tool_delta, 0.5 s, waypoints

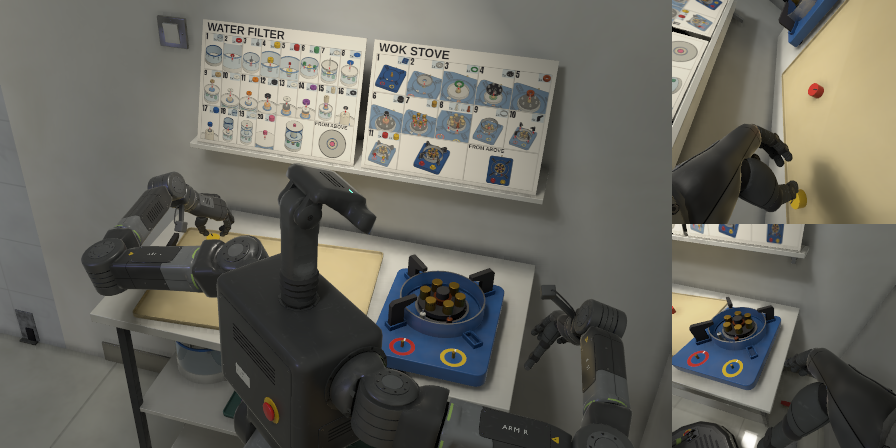R 409 1108 1199, -49 87 9, 36 11 92, 96, tips 15 -12 123, 21 106 124, 4 106 125, -13 107 122, -28 104 102. L -316 1176 1717, -9 92 38, -97 1 -25, 26, tips 15 -26 124, 24 -67 125, 7 -68 125, -10 -40 66, -22 -40 59. Base. Camera 1309, 0 56 83, 100 0 0

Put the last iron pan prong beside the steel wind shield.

R500500500500500500500 L463612543520490543499t500500500i500500500r500500499l500500500 B500500500
